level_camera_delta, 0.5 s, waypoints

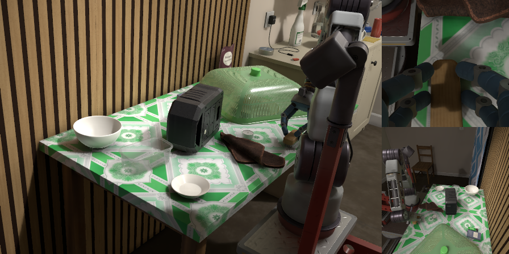R 394 615 1293, -36 79 -50, -81 0 58, 22, tips 18 -19 147, 18 19 146, -18 25 148, -18 -24 147. Base. Camera 1413, 3 43 90, 100 -8 0

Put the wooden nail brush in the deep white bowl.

R465424496501511500482t500510500i500491500m500497499r500502499 B500500500
